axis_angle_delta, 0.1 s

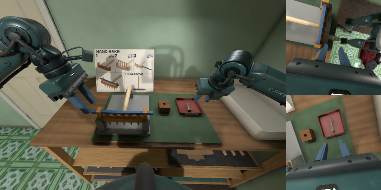R 481 -258 988, 37 -3 -93, -6 -100 0, 36. L 359 180 1062, 0 -31 -95, -100 0 0, 36. Base. Head 1 39. Camera 115 1 1302, 78 1 -63, 2 -100 0

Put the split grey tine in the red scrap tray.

done
